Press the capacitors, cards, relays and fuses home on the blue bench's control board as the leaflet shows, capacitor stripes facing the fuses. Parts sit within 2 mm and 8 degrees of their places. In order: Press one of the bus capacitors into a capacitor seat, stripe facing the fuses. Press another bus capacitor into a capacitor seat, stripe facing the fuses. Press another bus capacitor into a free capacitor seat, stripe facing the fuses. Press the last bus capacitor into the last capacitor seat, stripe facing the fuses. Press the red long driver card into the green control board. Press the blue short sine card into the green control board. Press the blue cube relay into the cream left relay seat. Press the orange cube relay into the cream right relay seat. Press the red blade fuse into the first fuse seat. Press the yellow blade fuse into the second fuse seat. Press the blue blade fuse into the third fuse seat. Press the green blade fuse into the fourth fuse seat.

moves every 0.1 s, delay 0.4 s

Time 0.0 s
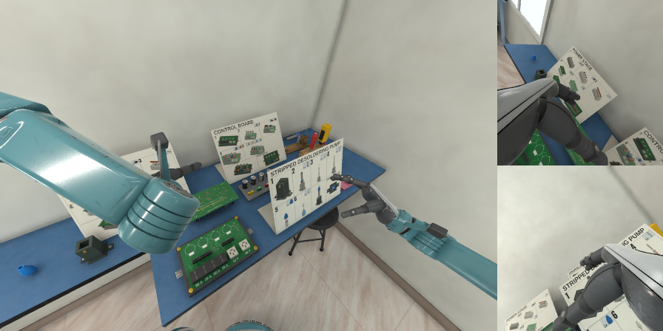C542 R567595324401504511509476597096t515488623i521606624m504606625e626578230 L456571322515541590593464501096t515512623i521394624m504394625e412518294 E498542

hold
R500494500 L495500500499499502500e498494498
R500484500 L487499500497499504500e495486492
R500473500 L478499499494498507500e490478487
R500464500 L469499499492497509500e489472481
R500457500 L464498500491496511500e488472479
R500453500 L461498500490495512500e484481480
R499454500 L462499500490495512500
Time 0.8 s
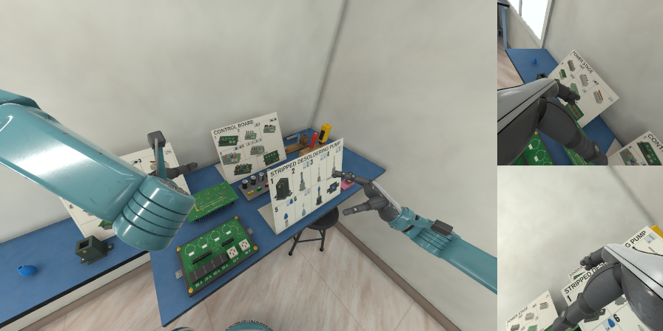C542 R567591324401504511510476597096t515488623i521606624m504606625e627576230 L452571322512544589595468503096t515512623i521394624m504394625e411515293 E498542

R499459499 L465499499491496511500
R499466499 L472499499492497509500
R500474500 L479499500494497507500
R500484500 L487499500497498505500
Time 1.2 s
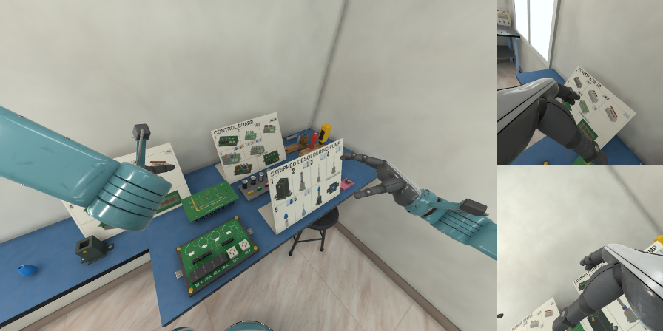C542 R567572324401504511509476597096t515488623i521606624m504606625e632565229 L436571322499557582598485512096t515512623i521394624m504394625e405505284 E498542

R501493500
L499500500
R500500500
hold
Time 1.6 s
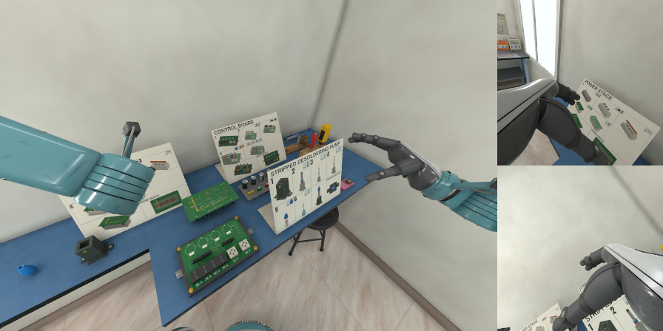C542 R567559324401504511509476597096t515488623i521606624m504606625e634557229 L424571322488564576599499517096t515512623i521394624m504394625e398504279 E498542

hold
B500499502
B500496507
B500493515
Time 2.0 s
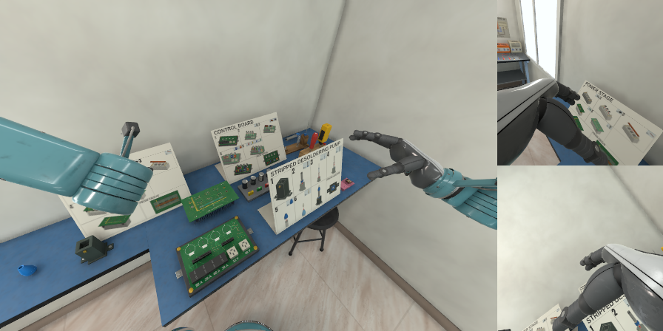C542 R567558324401504511509476597096t515488623i521606624m504606625e634556228 L423570322487564576599500517096t515512623i521394624m504394625e398504279 E498542

B499489523
B499486530
B499483536
B500479542
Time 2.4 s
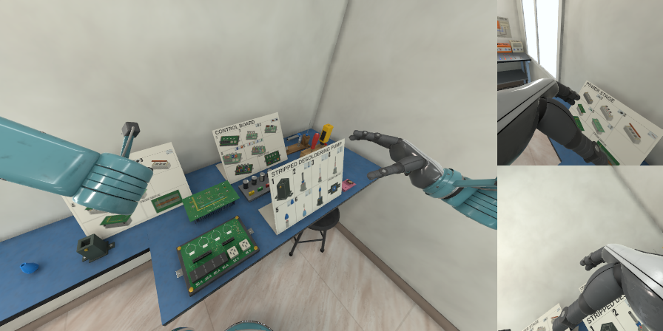C542 R567558324401504511509476597096t515488623i521606624m504606625e634556228 L424571322487564576599500517096t515512623i521394624m504394625e398504279 E498542

B500476549
L501500501 B500474555
B499472560
B499469565
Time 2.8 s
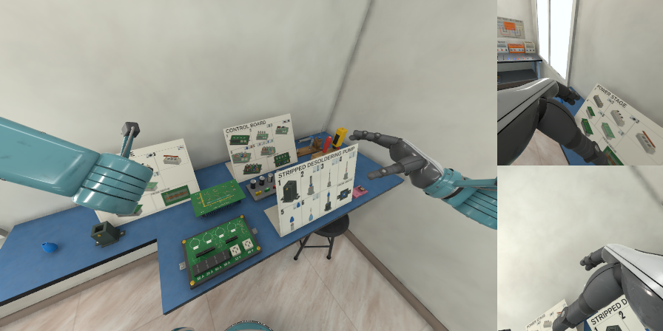C542 R567558324401504511509476597096t515488623i521606624m504606625e633556226 L424571322487564576599500517096t515512623i521394624m504394625e398504281 E498542

B500467569
B500465572
B500463575
B500462578
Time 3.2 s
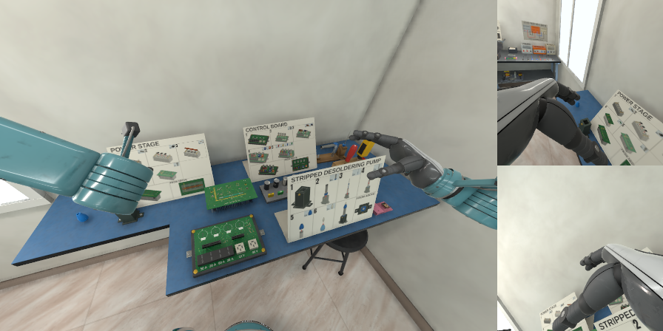C542 R567558324401504511509476597096t515488623i521606624m504606625e633556225 L424571322487564576599500517096t515512623i521394624m504394625e398504281 E498542

B501462580
B501462581
B500461582
B500461581
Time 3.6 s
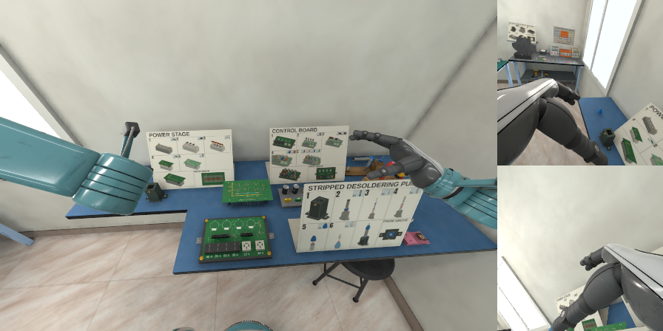C542 R567558324401504510509476597096t515488623i521606624m504606625e632556224 L424571322487564576599500517096t515512623i521394624m504394625e398504282 E498542

B500461580
B500462578
B500464576
B501465574
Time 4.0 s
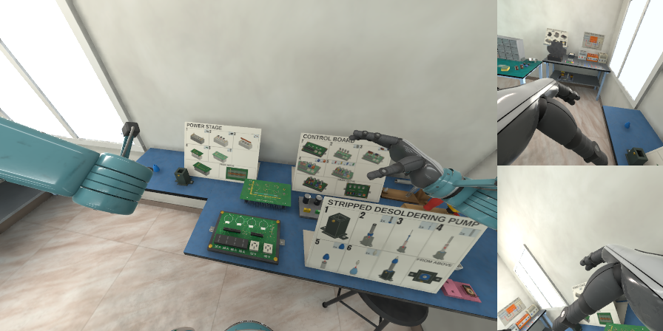C542 R567558324401504510509476597096t515488623i521606624m504606625e632556224 L424571322487564576599500517096t515512623i521394624m504394625e398504282 E498542

B500467570
B500469566
B500471561
B500473556
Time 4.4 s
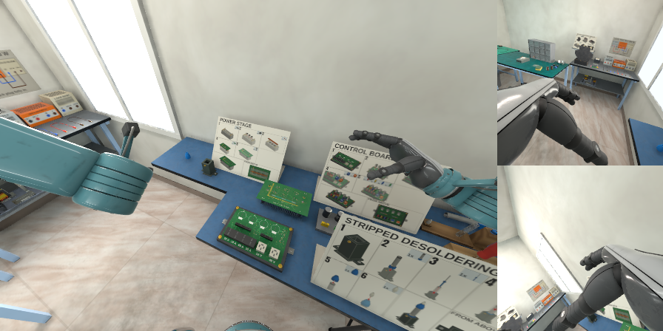C542 R567558324401504510509476597096t515488623i521606624m504606625e632556225 L423570322487564576599500517096t515512623i521394624m504394625e397504282 E498542

B499476550
B499479544
B499482538
B499485531
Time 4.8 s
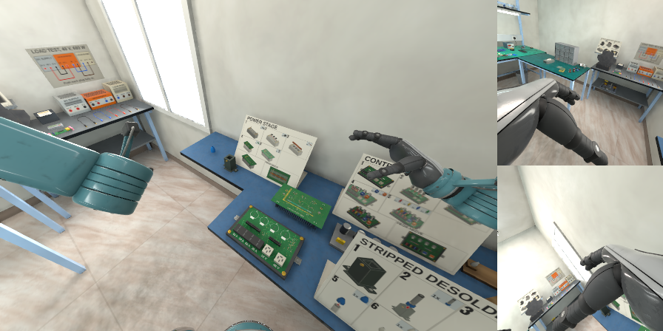C542 R567558324401504510509476597096t515488623i521606624m504606625e633556226 L423570322487564576599500517096t515512623i521394624m504394625e398504281 E498542

B500488524
B500492517
B500496509
hold
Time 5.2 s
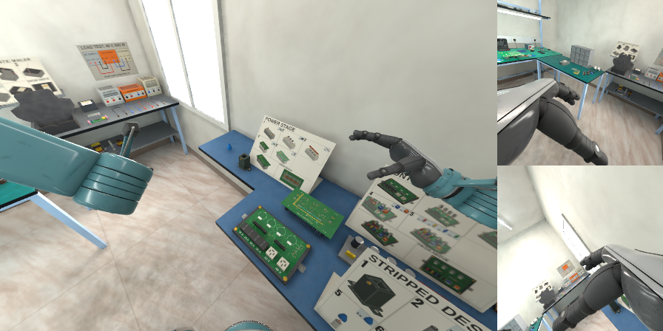C542 R567558324401504511509476597096t515488623i521606624m504606625e633556227 L423570322487564576599500517096t515512623i521394624m504394625e398504280 E498542

hold
hold
hold
E495502
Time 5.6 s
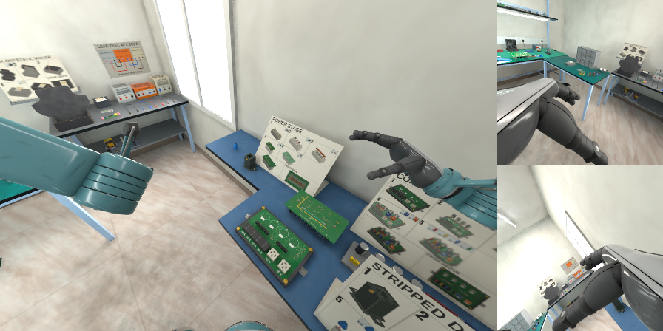C542 R567558324401504511509476597096t515488623i521606624m504606625e634556228 L423571322487564576599500517096t515512623i521394624m504394625e398504279 E498542

E474509
E443520
E410530
E388538
E383540
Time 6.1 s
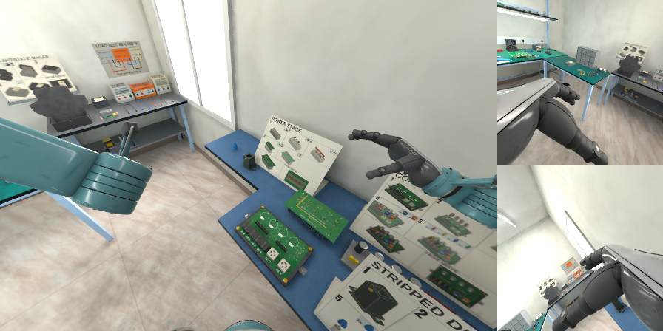C542 R566558325401504509508476597096t515488623i521606624m504606625e634556230 L422570321486564575598500518096t515512623i521394624m504394625e397504277 E498542

E395536
E424526
hold
hold
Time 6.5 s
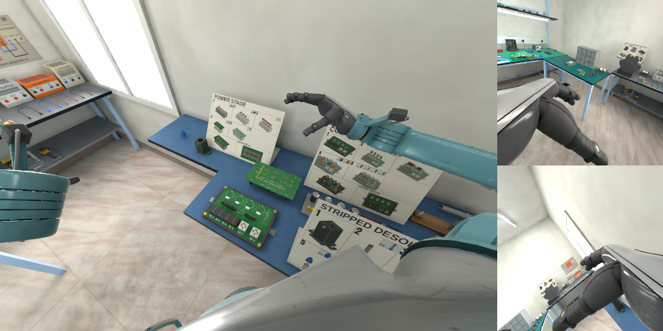C550 R524555344404504471471476593096t515488623i521606624m504606625e624553282 L393568286459564564584500554096t515512623i521394624m504394625e386501236 E475550

hold
hold
hold
hold
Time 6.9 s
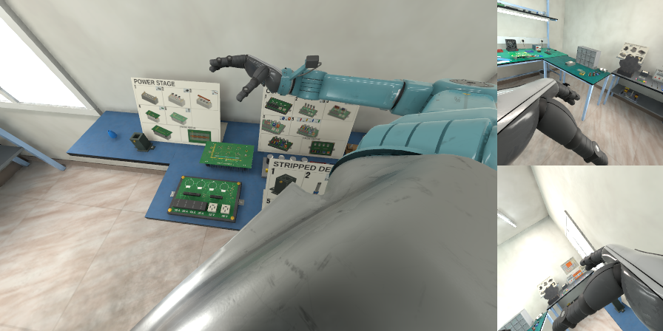C556 R487553347418504442443476579096t515488623i521606624m504606625e601551320 L381566251440564548563500578096t515512623i521394624m504394625e390499202 E457556

hold
R490505501502499499500t500505501i500495501m500495500
R481509502504499498500t500510501i500490501m500489500
R477512504506502498500t500511501i500488501m500488500
R476514504506505498500t500513500i500488500m500488500
R475514503506507497500t500512500i500489500m500488500
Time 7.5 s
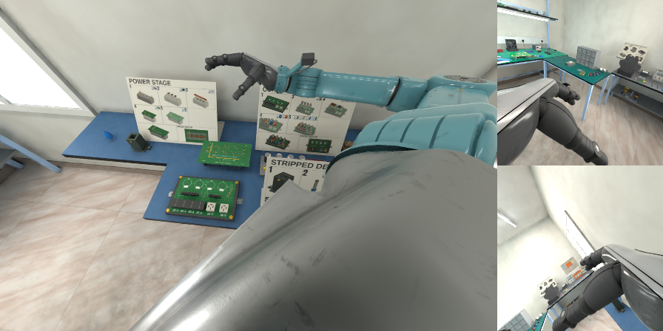C556 R485553347419504441442476578096t515488623i521605624m504606625e600551321 L380565250440564547562500579096t515512623i521394624m504394625e390499201 E456556

R472516502507508496500t500512500i500489500m500488500
R464523503509509495500t500513500i500489500m500488500
R460529503511507492500t500511500i500489500m500488500
R465533503514500488500t500505500i500496500m500498500
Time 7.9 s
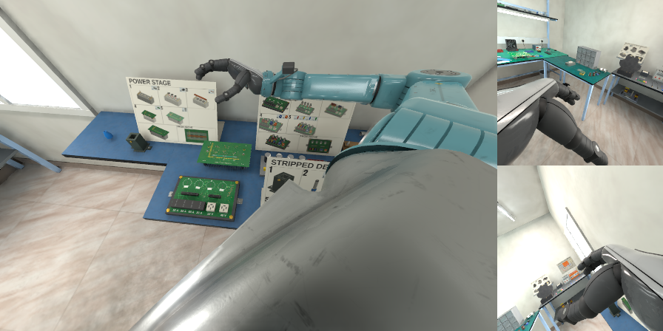C556 R475559349417511445444472578073t515503624i521590626m504591625e594552328 L380565250440564547562500579096t515512623i521394624m504394625e390499201 E456556

R477533502515492486500t500499500i500498500m500498500e474485522
R492528502515485486500t500502500i500497500m500497500
R504524501514480486500t501510499i500491499m500495499
R513520500513477487500t500501500i500499500m500499500
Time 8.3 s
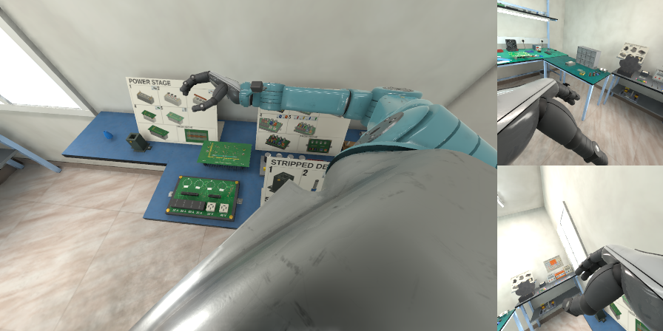C556 R460570350415527456448465578044t515517624i521576626m504576625e583563332 L381565250440564547562500579096t515512623i521394624m504394625e390499201 E456556

R516518499512475488500t500501500i500501500m500499500
R518516498512474490500
R518514498512474491500
R519513498512474492500
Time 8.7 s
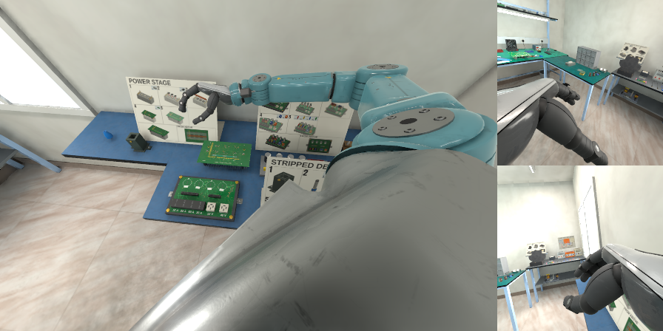C556 R458582350434553446425463555035t516522624i521571625m504573625e574555340 L381565250440564547562500579096t515512623i521394624m504394625e390499201 E456556

R520513497512473493500
R522513497512472494500
R523514497512472495500
R524514498512472497500
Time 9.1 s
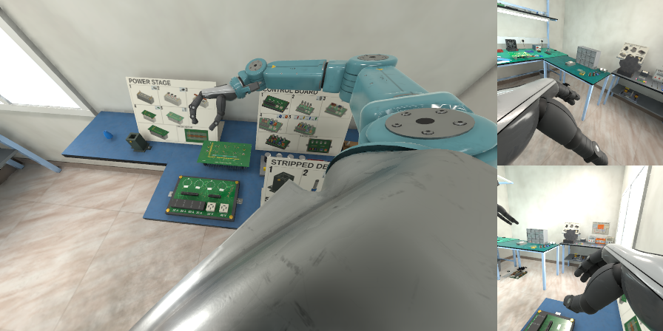C556 R467589349466571438406468516038t515521624i521573625m504573625e568551343 L381565250440564547562500579096t515512623i521394624m504394625e390499200 E456556

R524514498511472498500
R526515498511472499500
R527516499511472500500
R529518501511472502500
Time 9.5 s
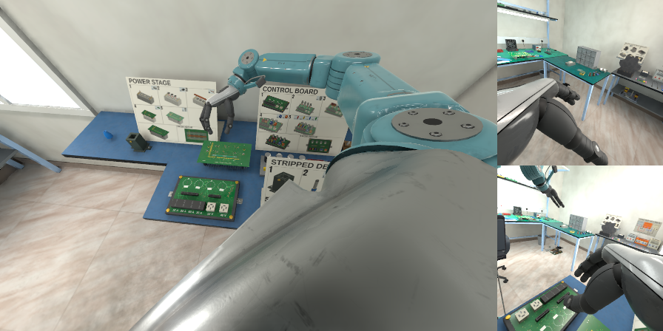C556 R478596348496583444407477472038t515521624i521573625m504573625e560551346 L381565250440564547562500579096t515512623i521394624m504394625e390499200 E456556

R532520504511472504500
R535524508511473505500
R537528512511475507500
R537531518511478510500
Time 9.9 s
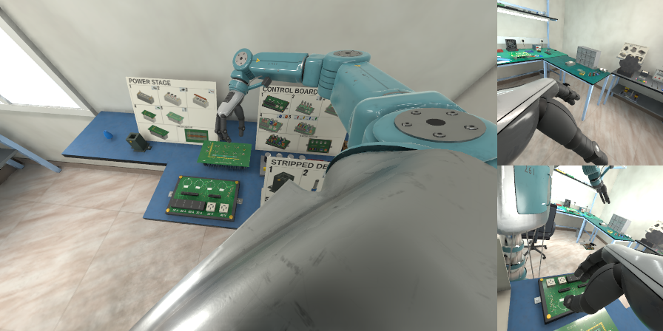C556 R490603349517591462426486434038t515521624i521573625m504573625e555551347 L381565250440564547562500579096t515512623i521394624m504394625e390499201 E456556

R536532522510482512500
R531532524508486512500
R525530522507488511500
R517526516505490508500
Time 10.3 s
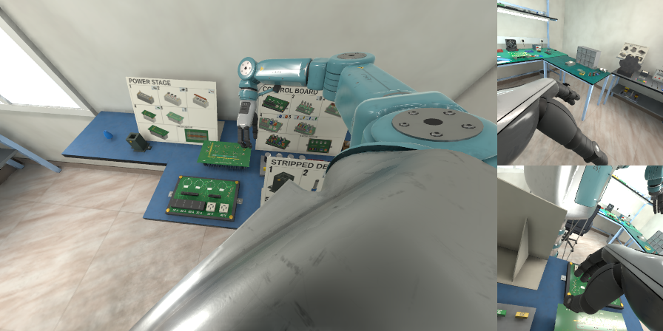C556 R506614354518597485458494409038t515521624i521573625m504573625e558552346 L381565250440564547562500579096t515512623i521394624m504394625e390499200 E456556

R510520510503492504500
R504511504501495502500
hold
hold
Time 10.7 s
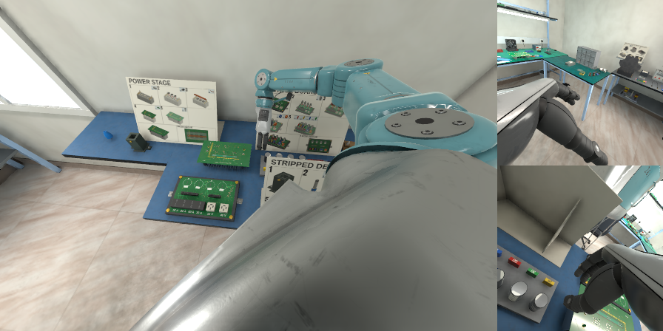C556 R518628364503600498478499402038t515521624i521573625m504573625e564554344 L381565250440564547562500579096t515512623i521394624m504394625e390499200 E456556

hold
R501501500500497500500
R503506499500493500500
R506518498500489500500
R508529498500487499500
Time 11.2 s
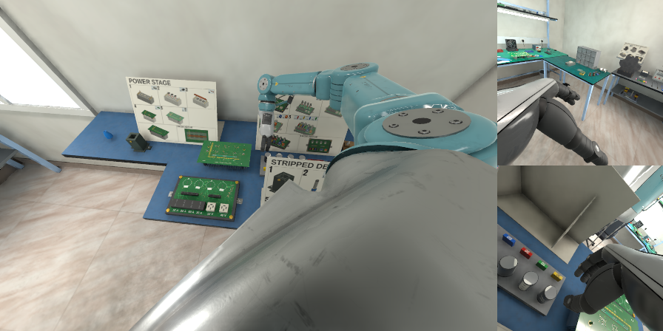C556 R519632365500600500484500401038t515521624i521573625m504573625e563556344 L381565250440564547562500579096t515512623i521394624m504394625e390499200 E456556

R506531498500489499500
R504525498501493500500
R502514499501496500500
R501504500
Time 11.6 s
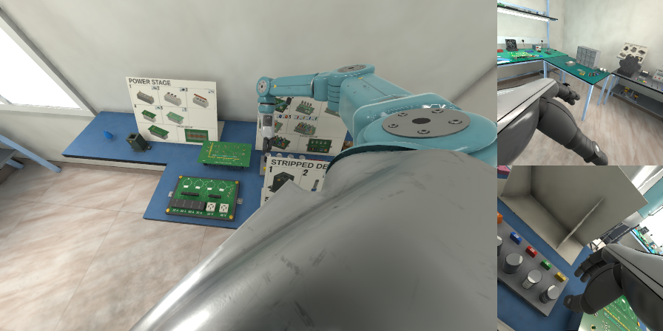C556 R520635365500600500494500400038t515521624i521573625m504573625e561558344 L381565250440564547562500579096t515512623i521394624m504394625e390499201 E456556

hold
hold
R500507501
R501514502
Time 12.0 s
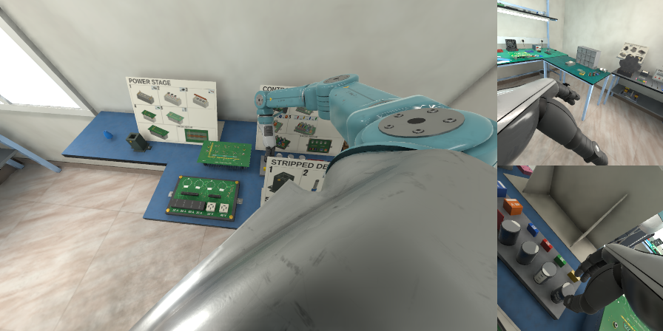C556 R522646364500600500506500400038t515521624i521573625m504573625e556563343 L381565250440564547562500579096t515512623i521394624m504394625e390499200 E456556

R501517501
R500514501
R500508500
R500503500
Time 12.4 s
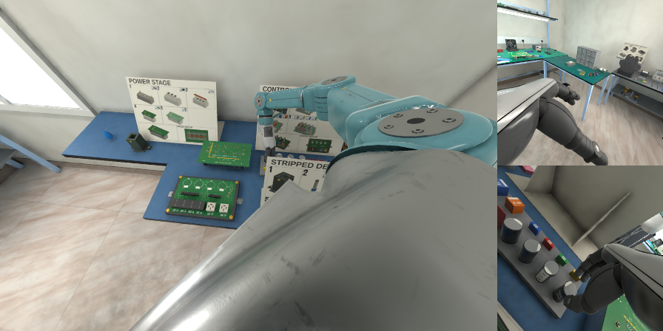C556 R523648365500600500506500400038t515521624i521573625m504573625e555563343 L381565250440564547562500579096t515512623i521394624m504394625e390499201 E456556

hold
hold
Rt500503500i500497500m500497500
Rt500508500i500491500m500492500
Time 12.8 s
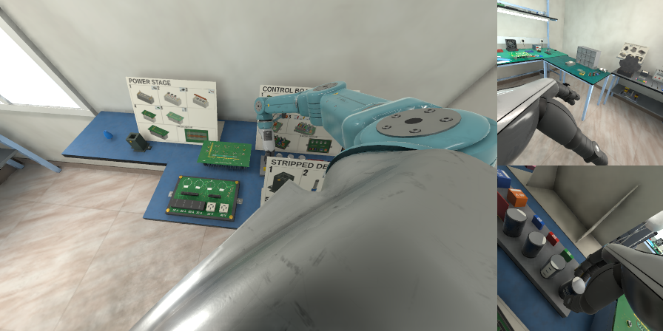C556 R523653365500600500506500400038t515521624i521573625m504573625e551567342 L381565250440564547562500579096t515512623i521394624m504394625e390499200 E456556

Rt500504500i500497500m500499500
Rt501516496i500490497m500495498
Rt500499500i500499500m500496500
Ri500501500
Rt500505499i500496499m500501500
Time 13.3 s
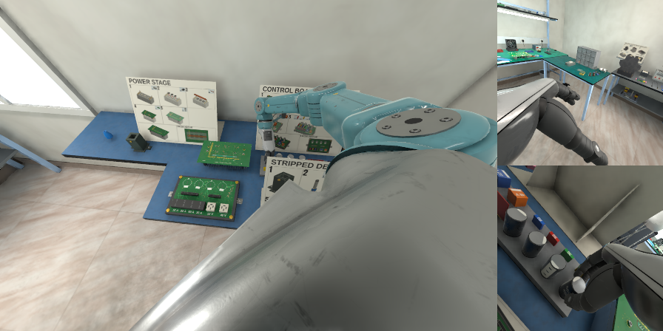C556 R523653365500600500506500400028t516525624i521568626m504568625e551567342 L381565250440564547562500579096t515512623i521394624m504394625e390499200 E456556

Rt502523493i499487496m500498498
R500499500t502525492i499486496m500497498
R500493500t502524492i499484495m500494498
R500486500t503524491i499482494m500493497
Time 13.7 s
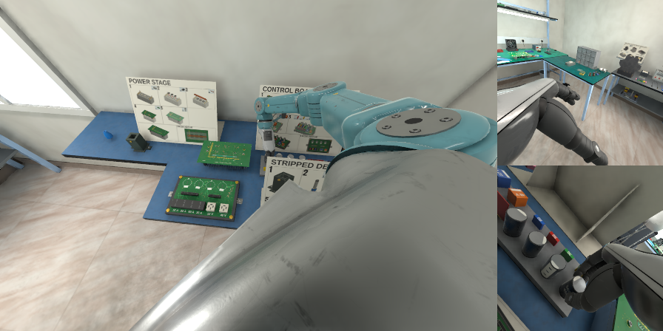C556 R523653365500600500506500400027t515525624i521568625m504565625e551567342 L381565250440564547562500579096t515512623i521394624m504394625e390499200 E456556

R500479500t503526490i499480493m501491497
R500476500t503527490
R500477500i499479493
R500480500
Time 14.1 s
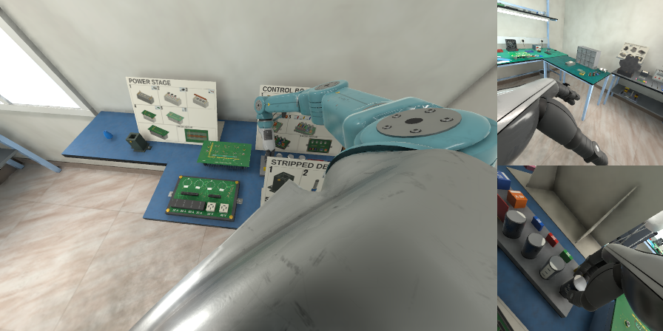C556 R523651365500600500506500400022t515530623i521567625m504566624e552566342 L381565250440564547562500579096t515512623i521394624m504394625e390499200 E456556

R500488500t503525490i499481494
R500496500t503524491i499482494m500493497
hold
Rt503523492i499483495m500493498
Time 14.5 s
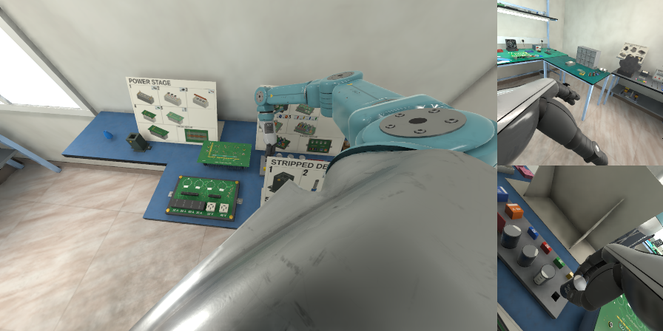C556 R523641365500600501506501400022t515530624i521567625m504566624e558561343 L381565250440564547562500579096t515512623i521394624m504394625e390499200 E456556

R500498500t503522492
R500488500
R498475499500501500500t502521493
R492464497500505500500i500484495m501494498
R484458494499509500500
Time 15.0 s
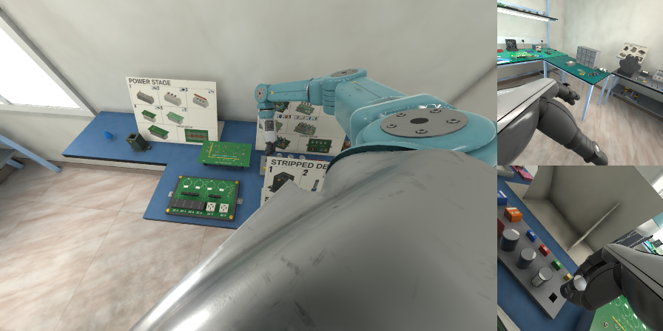C556 R523639365500600500506500400022t515530624i521567625m504566624e559560344 L381565250440564547562500579096t515512623i521394624m504394625e390499200 E456556

R473460490499513500500t502520494
R464465486500515500500t502523492i499483495m500493497
R457471484500517500500t503526491i498482494m500492497
R454477483500518500500t503526490i498481494
